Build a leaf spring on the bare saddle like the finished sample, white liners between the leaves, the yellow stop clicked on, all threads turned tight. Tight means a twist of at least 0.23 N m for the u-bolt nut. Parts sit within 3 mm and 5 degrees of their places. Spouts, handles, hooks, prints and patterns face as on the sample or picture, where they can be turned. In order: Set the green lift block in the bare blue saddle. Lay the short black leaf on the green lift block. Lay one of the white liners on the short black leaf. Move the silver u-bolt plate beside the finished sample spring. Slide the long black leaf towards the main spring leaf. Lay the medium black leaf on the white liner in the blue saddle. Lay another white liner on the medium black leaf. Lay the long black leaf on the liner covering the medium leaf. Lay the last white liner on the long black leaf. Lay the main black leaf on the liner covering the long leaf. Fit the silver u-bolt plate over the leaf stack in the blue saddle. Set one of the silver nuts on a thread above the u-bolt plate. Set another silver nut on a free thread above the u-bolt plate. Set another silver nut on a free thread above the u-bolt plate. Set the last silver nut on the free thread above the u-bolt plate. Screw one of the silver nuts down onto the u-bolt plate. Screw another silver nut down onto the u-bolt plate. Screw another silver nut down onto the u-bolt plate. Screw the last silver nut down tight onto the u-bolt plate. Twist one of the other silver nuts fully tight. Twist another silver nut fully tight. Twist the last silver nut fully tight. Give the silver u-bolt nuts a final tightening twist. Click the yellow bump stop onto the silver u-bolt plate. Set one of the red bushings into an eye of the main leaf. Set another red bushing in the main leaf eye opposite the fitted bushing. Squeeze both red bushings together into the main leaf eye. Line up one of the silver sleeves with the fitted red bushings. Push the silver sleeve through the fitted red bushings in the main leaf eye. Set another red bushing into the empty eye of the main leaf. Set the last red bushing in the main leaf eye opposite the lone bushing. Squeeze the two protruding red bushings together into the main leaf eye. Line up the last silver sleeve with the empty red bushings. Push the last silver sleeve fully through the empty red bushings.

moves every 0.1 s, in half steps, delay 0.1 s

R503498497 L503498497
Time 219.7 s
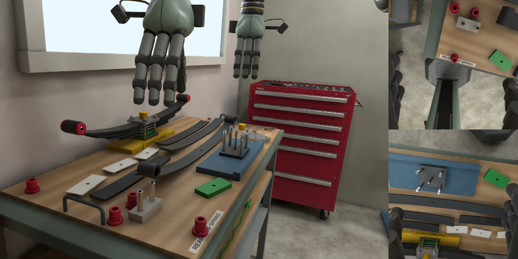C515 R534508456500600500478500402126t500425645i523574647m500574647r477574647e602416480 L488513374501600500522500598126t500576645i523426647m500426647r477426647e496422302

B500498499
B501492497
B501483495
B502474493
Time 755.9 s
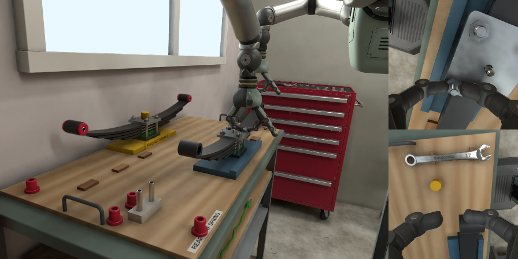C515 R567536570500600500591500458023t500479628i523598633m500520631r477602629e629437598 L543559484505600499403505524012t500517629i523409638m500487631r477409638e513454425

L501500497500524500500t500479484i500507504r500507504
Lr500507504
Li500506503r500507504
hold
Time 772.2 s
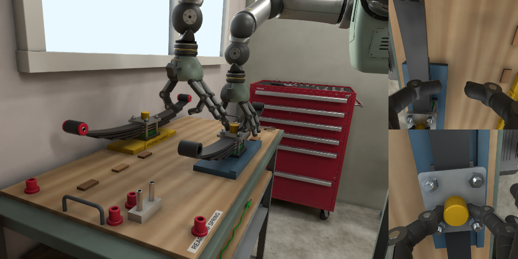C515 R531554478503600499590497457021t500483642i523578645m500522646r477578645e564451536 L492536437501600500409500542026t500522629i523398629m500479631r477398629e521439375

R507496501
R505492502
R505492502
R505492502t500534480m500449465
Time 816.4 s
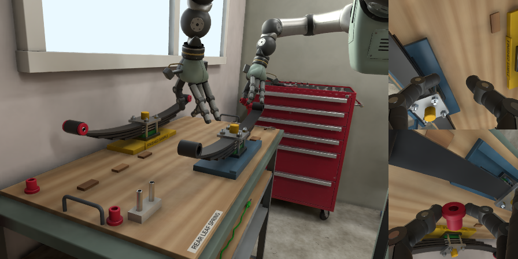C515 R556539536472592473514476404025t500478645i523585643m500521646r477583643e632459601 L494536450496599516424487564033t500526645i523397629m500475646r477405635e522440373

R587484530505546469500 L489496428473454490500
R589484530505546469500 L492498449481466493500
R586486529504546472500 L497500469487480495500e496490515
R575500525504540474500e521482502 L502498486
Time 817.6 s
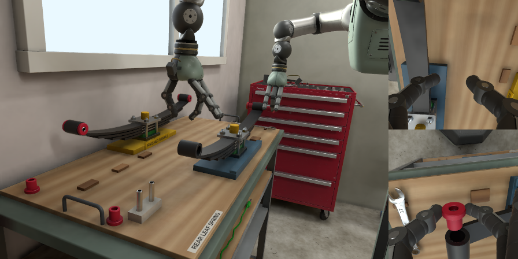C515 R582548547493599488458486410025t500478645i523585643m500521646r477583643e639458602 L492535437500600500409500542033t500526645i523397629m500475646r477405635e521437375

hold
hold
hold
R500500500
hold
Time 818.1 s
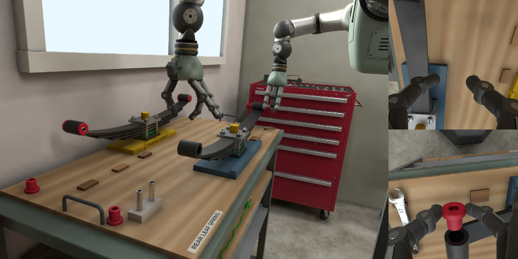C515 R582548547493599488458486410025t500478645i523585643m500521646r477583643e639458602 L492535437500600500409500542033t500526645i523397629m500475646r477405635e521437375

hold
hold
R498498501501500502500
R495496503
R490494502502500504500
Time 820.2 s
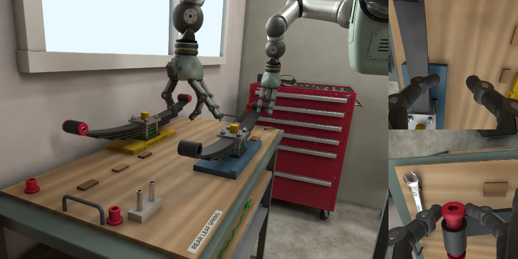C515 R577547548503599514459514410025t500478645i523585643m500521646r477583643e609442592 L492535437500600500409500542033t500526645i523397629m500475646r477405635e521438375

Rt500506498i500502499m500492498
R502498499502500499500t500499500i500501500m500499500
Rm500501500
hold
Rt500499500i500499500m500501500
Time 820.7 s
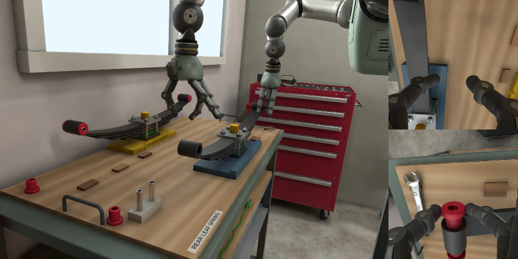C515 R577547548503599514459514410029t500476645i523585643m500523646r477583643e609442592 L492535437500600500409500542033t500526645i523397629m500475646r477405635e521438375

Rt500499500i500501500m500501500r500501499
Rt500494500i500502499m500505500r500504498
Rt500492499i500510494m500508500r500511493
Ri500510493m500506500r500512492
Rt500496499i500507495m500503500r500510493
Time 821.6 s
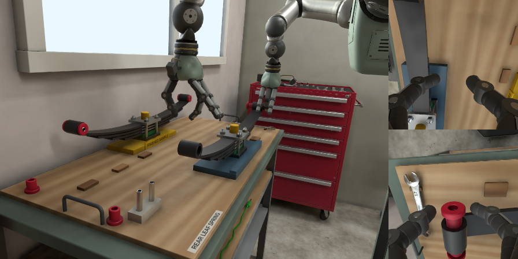C515 R576546548503599514461514409043t500468645i523600632m500530646r477599632e610441592 L492535437500600500409500542033t500526645i523397629m500475646r477405635e521438375

R495462504497468499500t500496500m500504500e514464498
R490474507496448495500t500492500m500507500e516478501
R486484509493434494500t500489500i500501499m500510500e520490506
R486486509494430496500t500488500m500512500
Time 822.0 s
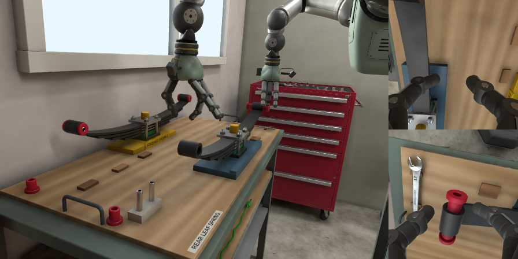C515 R574540550501599511496511401055t500463645i523602630m500536646r477599632e614436592 L492536437500600500409500542033t500526645i523397629m500475646r477405635e521438375

R487486510494430496500t500488500m500512500
R486488509494430496500t500488500m500512500
R486488509494430496500t500487500m500512500
R486486509494430496500t500487500m500512500e508490498
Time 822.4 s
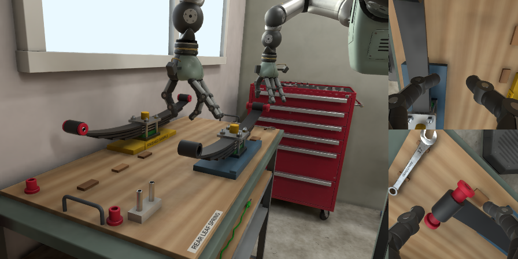C515 R571538552499600506547506412083t500449645i523603629m500550647r477599632e618435594 L492535437500600500409500542033t500526645i523397629m500475646r477405635e521438375

R486486509494428496500t500487500m500512500
R486486509494430496500t500489500m500510500
R487498506496440495500t500493500m500506500
R491518504497456497500
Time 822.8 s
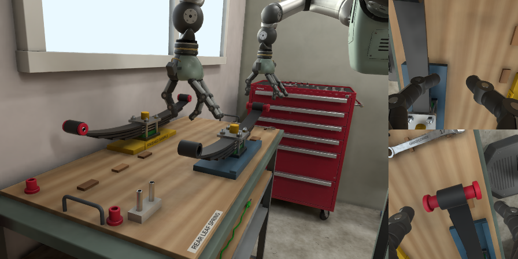C515 R567536553500600502584501446108t500437645i523603629m500563647r477599632e619434594 L492535437500600500409500542033t500526645i523397629m500475646r477405635e521438375

R497522503497474499500
R501510502
hold
R504500498
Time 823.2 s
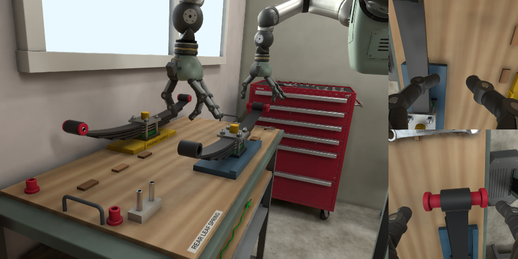C515 R566539554500600501590500457110t500435645i523603629m500563647r477599632e619436594 L492535437500600500409500542033t500526645i523397629m500475646r477405635e521438375

hold
R504506498
R505518496
R504528494501498502500
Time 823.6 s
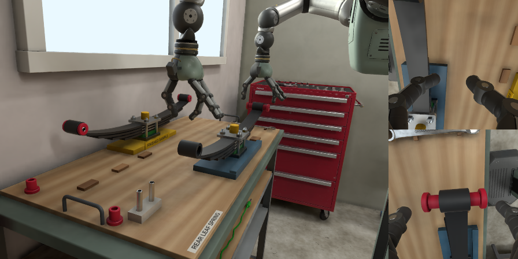C515 R567541553500600501590500456110t500435645i523603629m500563647r477599632e618437594 L492535437500600500409500542033t500526645i523397629m500475646r477405635e521438375

R505532496e486514498
R504528498e488510499
R502518499
R504510498
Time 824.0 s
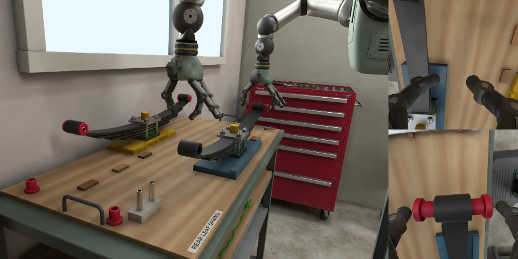C515 R567547553500600501590501457110t500435645i523603629m500563647r477599632e616439594 L492535437500600500409500542033t500526645i523397629m500475646r477405635e521438375

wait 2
Rt500503500m500499500r500503497
Rt500506500m500495500
Rt500509500m500492500
Rt500510500m500490500
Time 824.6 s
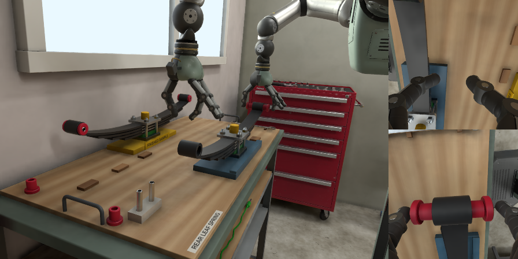C515 R567548553500600501590501457104t500438645i523603629m500560647r477599633e616440594 L492535437500600500409500542033t500526645i523397629m500475646r477405635e521438375

Rt500508500m500489500
Rt500502500m500489500
Rt500493500m500495500
Rt500505501i500498502m500486500r500503498
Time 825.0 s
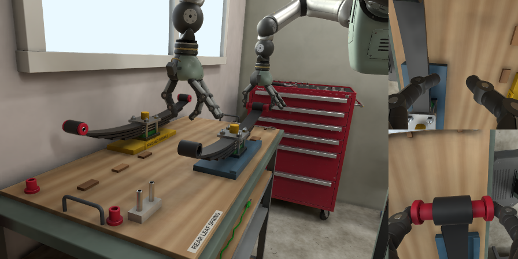C515 R567548553500600501590501457090t500443645i523603629m500551647r477599633e616440594 L492535437500600500409500542033t500526645i523397629m500475646r477405635e521438375

Rt500521501i500495504m500469497r500500499
R501500502t500517501i500494505m500476498r500498501
Rt500520499i500495504m500471496r500496503
Rt500519499i500494504m500469495r500495504
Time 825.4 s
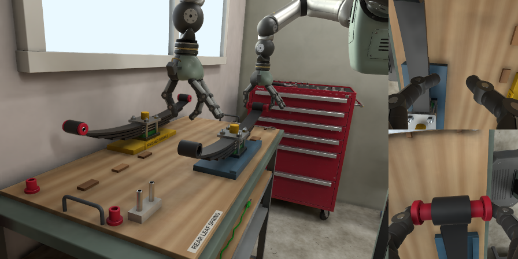C515 R567547553500600501590500457084t500446646i523598633m500547647r477598633e616440594 L492535437500600500409500542033t500526645i523397629m500475646r477405635e521438375

Rt500520499i500495504m500468495r500495504
Rt500520499i500495504m500467494r500494504
Rt500520499i500495503m500467494r500495503
Rt500521499i500498501m500468494r500496503
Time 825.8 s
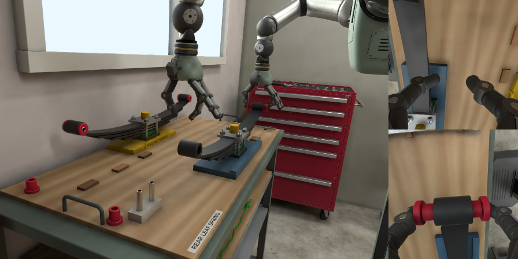C515 R567548553500600501590500457077t500448645i523592637m500543646r477592637e616440594 L492535437500600500409500542033t500526645i523397629m500475646r477405635e521438375

Rt500522499i500499500m500468494r500497502
R502500499t500522498i500498501m500468493
Rt500523498i500497502m500468493r500498501
Rt500529496i500497502m500462490
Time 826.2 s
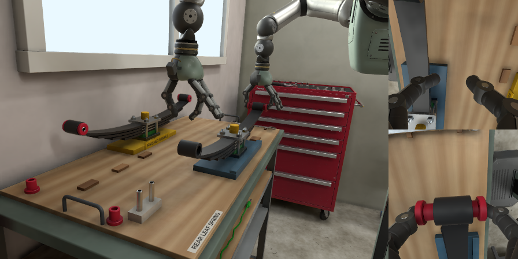C515 R567547553500600501590500457071t500451645i523589639m500539646r477588640e616439594 L492535437500600500409500542033t500526645i523397629m500475646r477405635e521438375

Rt500530496m500461489r500499501
Rt500530495i500498501m500460488r500498501
Rt500530495i500498501
Rt500529494i500498501m500463487r500498501
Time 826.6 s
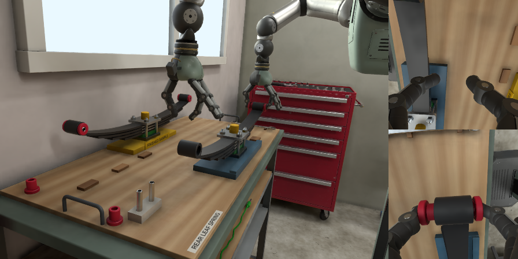C515 R567547553500600501590500457059t500456645i523586641m500533645r477586641e616439594 L492535437500600500409500542033t500526645i523397629m500475646r477405635e521438375

Rt500528494m500464487
Rt500528494i500498501m500463486r500499501
Rt500528494m500462486r500498501
Ri500498501m500461485
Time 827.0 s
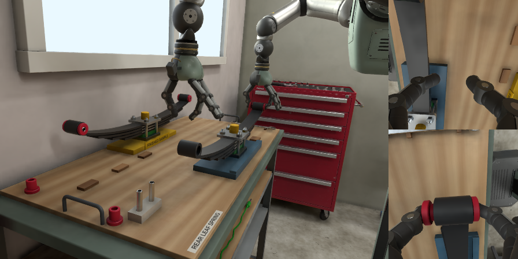C515 R567547553501600500590499457054t500460645i523585642m500531645r477585642e615440594 L492535437500600500409500542033t500526645i523397629m500475646r477405635e521438375

Rt500528493m500460484r500498501
Ri500498501m500459483
Rt500528492i500498501m500459482r500499501
Rt500528492i500498501m500458481r500498501
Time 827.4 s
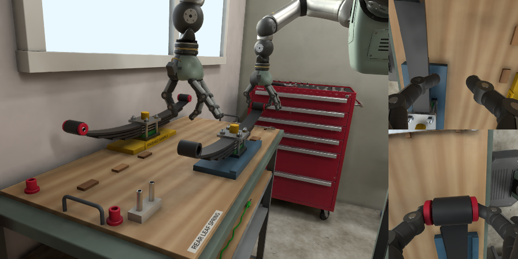C515 R567547553501600500590499457051t500462645i523583642m500530645r477583643e615440594 L492535437500600500409500542033t500526645i523397629m500475646r477405635e521438375

Rt500535489i500498501m500451476
Rt500535488i500498501m500450475
Ri500498501m500450474r500499500
Rt500535487m500449473r500498501
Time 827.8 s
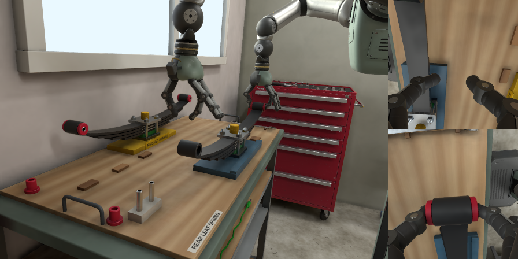C515 R567547553502600500590499457047t500465644i523581643m500530645r477581644e615440594 L492535437500600500409500542033t500526645i523397629m500475646r477405635e521438375

Ri500498501m500448472
Rt500536486m500447471r500498501
Ri500498501
hold
hold
Rr500499500
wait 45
Rt500519495m500470490
Rt500501500m500499500
Rt500499500m500500501
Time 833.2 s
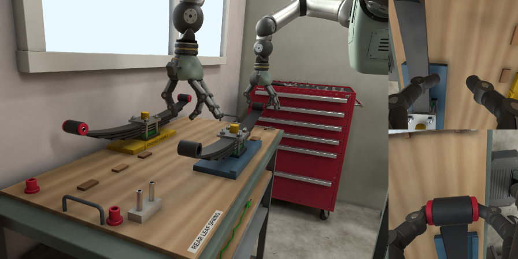C515 R567547553502600500590498457048t500465644i523578645m500531645r477577645e615440594 L492535437500600500409500542033t500526645i523397629m500475646r477405635e521438375

Rm500501500
Rt500499500
Rt500499500i500502499m500501500r500502499
Rt500495500i500503499m500505501r500503499
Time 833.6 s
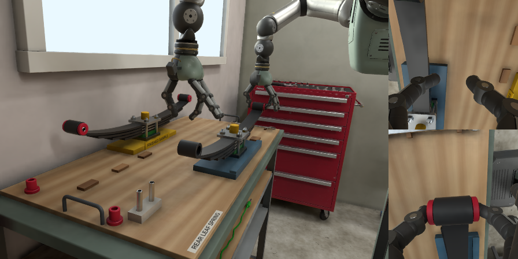C515 R567548553500600501590500457052t500463644i523578645m500533645r477577645e616440594 L492535437500600500409500542033t500526645i523397629m500475646r477405635e521438375

Rt500490500i500512493m500511501r500514493
Rt500489500i500514492m500515501r500517491
Rt500494500i500513492m500510500r500516490
Ri500511492m500504500r500511492
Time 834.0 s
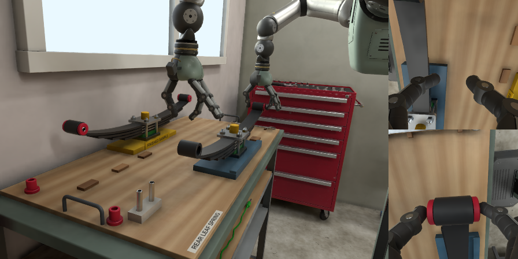C515 R567548553500600501590501457072t500454644i523590638m500544646r477592638e616440594 L492535437500600500409500542033t500526645i523397629m500475646r477405635e521438375

Ri500510493m500499500r500507494
R502484499r500505495 L500500491t500497500m500502500r500493494
R501460502i500505496 L494502477t500496500m500504500
R494450516r500503498 L488502455
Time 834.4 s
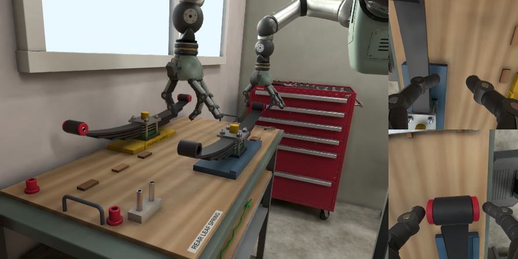C515 R567545553500600501590501457074t500454644i523601630m500545646r477599633e617438594 L491536436500600500409500542031t500525645i523397629m500476646r477403634e522438373

R484458538r500502498 L482504438t500499500m500501500
R472470559r500504496 L477506422t500494499i500503503m500509498r500498498
R465482573499500498500 L473506413499500498500t500499500i500500501m500501500r500497497
R464490576e499494498 L472508410t500495499i500502502m500507498r500498498
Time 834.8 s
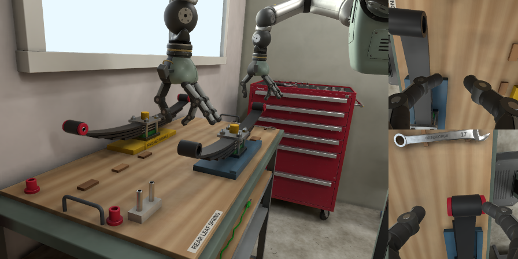C515 R562537563500600501590501457073t500454644i523602629m500545646r477601630e621436595 L487537421500600500409500542022t500521644i523398630m500482645r477401632e527441363

R470494564500498500500e497494497 L472508411t500501500i500499499m500497501r500496496
R480494547 L473506409
R489494529 L473506407t500502501e522506470
R496496515 L475508412
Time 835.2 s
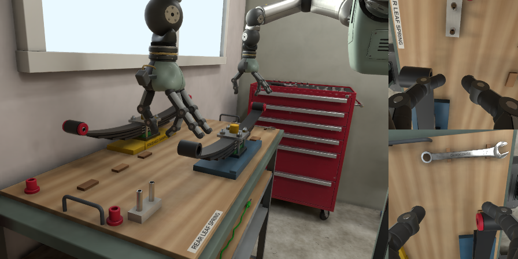C515 R556536575500600500591500458073t500454644i523602629m500545646r477602629e621435595 L480539401500600500409500542022t500521644i523399631m500481646r477401632e532444354

L474510415
L479528430
L489552457e494530501
L495558480e491532504
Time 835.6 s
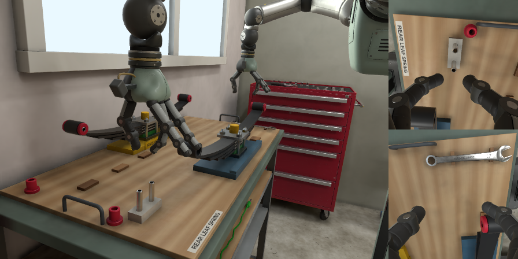C515 R556536577500600500591500458073t500454644i523602629m500545646r477603629e621435595 L474543386500600500409500542024t500522645i523399631m500480646r477401632e535446351

L499548494e493526503
L503530501e494518505
Le495508504
hold
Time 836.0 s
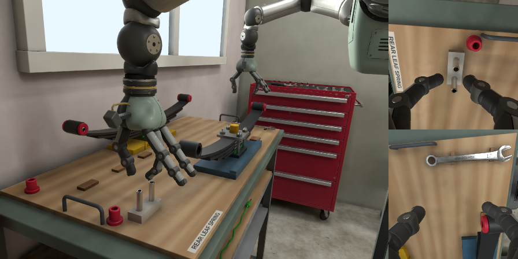C515 R555536577500600500591500458073t500454644i523602629m500545646r477603629e621435595 L473554383500600500409500542024t500522645i523399631m500480646r477401632e533453351

hold
hold
R503500501
L501498502
R505500502
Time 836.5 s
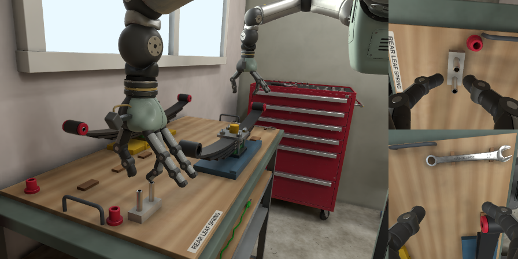C515 R555536577500600500591500458073t500454644i523602629m500545646r477603629e621435595 L474554383500600500409500542024t500522645i523399631m500480646r477401632e533453351

hold
L503496501
hold
hold
L500514504
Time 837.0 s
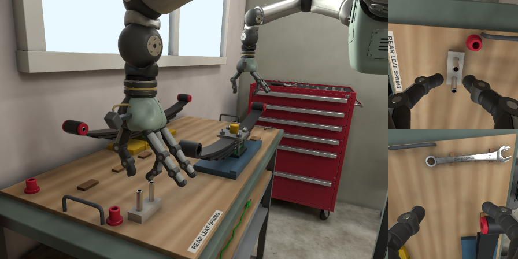C515 R556536577500600500591500458073t500454644i523602629m500545646r477603629e621435595 L473554384500600500409500542024t500522645i523399631m500480646r477401632e533452351

L499530507
L501534506
L500532504e490524511
L501528502
